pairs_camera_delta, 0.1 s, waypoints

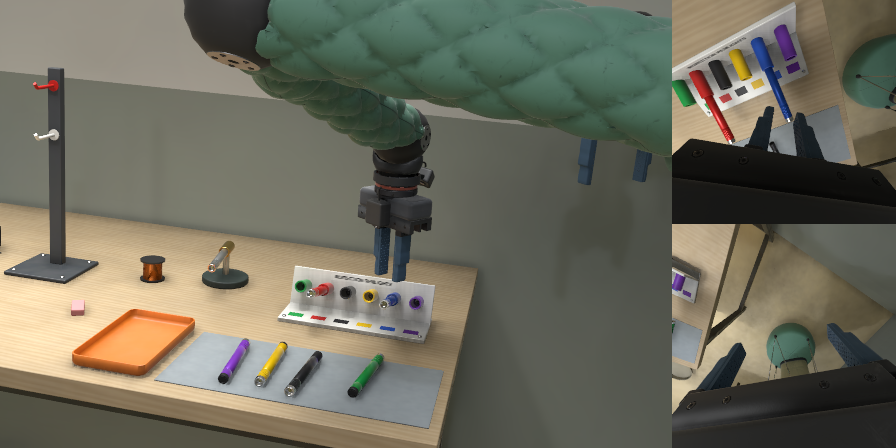R 438 -77 1342, -7 96 26, 88 -6 48, 110. L 82 70 1291, -5 96 27, 65 24 -72, 28. Camera 509, 7 -96 -26

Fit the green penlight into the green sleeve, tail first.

R: position x=+0 y=+0 z=+0 rotation rx=+0.0 ry=+0.0 rz=+0.1 | L: position x=-4 y=+8 z=-18 rotation rx=-1.0 ry=+22.4 rz=+4.9
